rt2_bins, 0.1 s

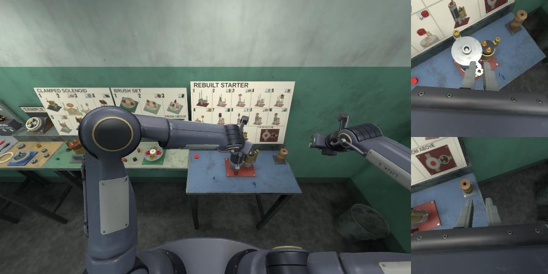R 484 -476 261, 56 -15 -82, -26 -97 1, 21. L 494 -162 243, 50 -38 -78, -61 -79 0, 12. Base. Head 0 45. Camera 54 -2 749, 71 0 -71, 0 -100 0

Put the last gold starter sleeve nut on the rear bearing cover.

0 128 128 128 128 128 128 205 129 127 128 128 128 128 255 128 128 128 128 128
